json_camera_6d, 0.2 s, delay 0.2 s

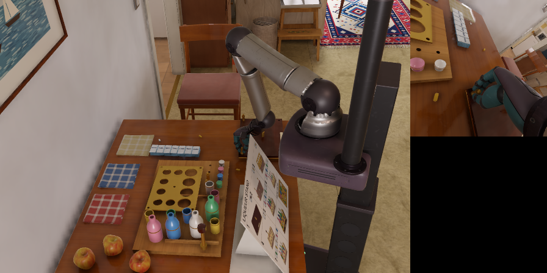R 161 57 1815, 7 79 61, -69 -40 60, 3, tips 15 36 124, 24 55 126, 6 54 125, -10 43 56, -22 42 51. Base. Camera 1200, -7 -79 -61
{"arm": {"position": [0.161, 0.057, 1.815], "rotation": [-0.717, 0.463, -0.521, -0.694, -0.400, 0.599], "gripper": 0.003, "thumb": [0.015, 0.036, 0.124], "index": [0.024, 0.055, 0.126], "middle": [0.006, 0.054, 0.125], "ring": [-0.010, 0.043, 0.056], "little": [-0.022, 0.042, 0.051]}, "base": [0.000, 0.000, 0.000]}

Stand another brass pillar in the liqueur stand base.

{"arm": {"position": [0.158, 0.048, 1.808], "rotation": [-0.720, 0.461, -0.518, -0.690, -0.401, 0.602], "gripper": 0.010, "thumb": [0.015, 0.032, 0.124], "index": [0.024, 0.060, 0.126], "middle": [0.006, 0.058, 0.125], "ring": [-0.010, 0.042, 0.056], "little": [-0.021, 0.042, 0.051]}, "base": [0.000, 0.000, 0.000]}
